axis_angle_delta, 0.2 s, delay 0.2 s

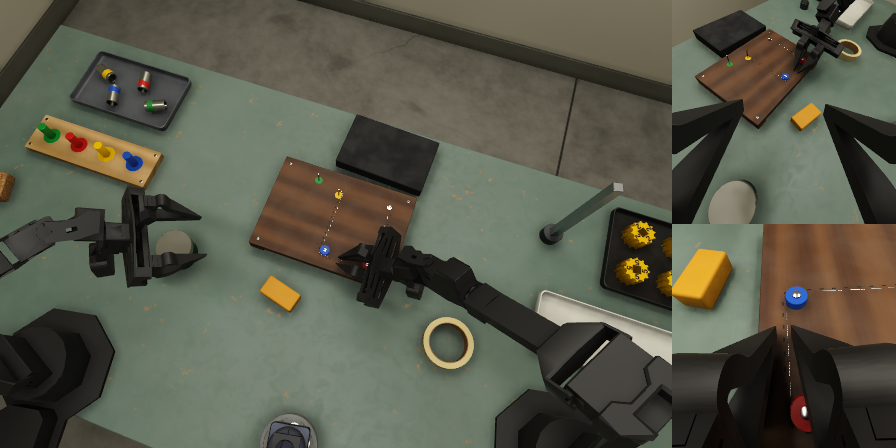R 340 -44 40, 13 74 -66, 98 -17 1, 12. L 295 195 217, 28 -76 -59, -91 -40 8, 66. Camera 109 -64 900, 34 5 -94, 16 -99 0

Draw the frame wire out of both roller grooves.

right position: 0.1 0.1 0.1; rotation: 0.80 -0.58 0.19 0.4; gripper: 0.0
left position: 0.0 0.0 0.0; rotation: -0.93 0.22 0.30 0.1
